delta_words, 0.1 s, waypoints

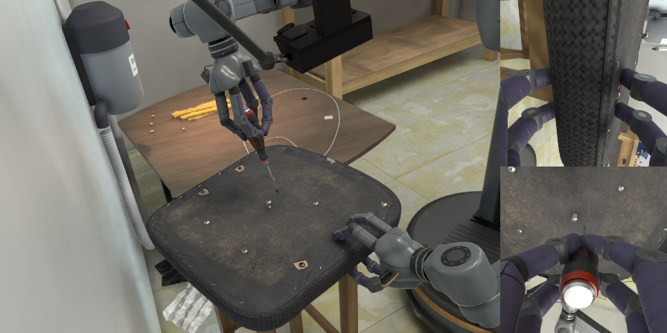R -57 484 892, 21 96 -18, 61 2 79, 0, tips 23 -10 175, 22 7 174, -22 6 174, -22 -9 174. L 125 706 724, -55 42 72, -26 -91 33, 63, tips 22 46 175, 22 -37 175, -22 -36 174, -22 46 175. Camera 873, -7 54 84, 99 14 0

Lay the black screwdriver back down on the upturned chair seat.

R left 2 down 4 away 8 tipnear 1 cw 7 tipright 5t498511495i501482491m501483491r501520490 L left 1 down 2 tipnear 1 tipright 1 close 14t500469492i500542484m500543482r500451485
